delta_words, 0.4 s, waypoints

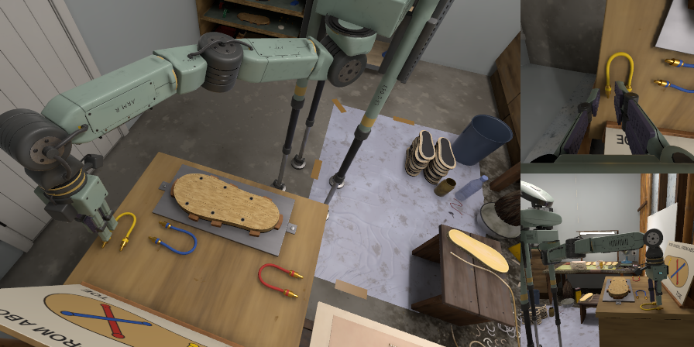R -306 547 229, -2 99 -10, 99 1 -15, 24. Camera 1438, 4 82 56, 100 -5 0

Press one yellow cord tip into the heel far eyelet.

R right 3 down 29 away 2 tipaway 1 tipright 1
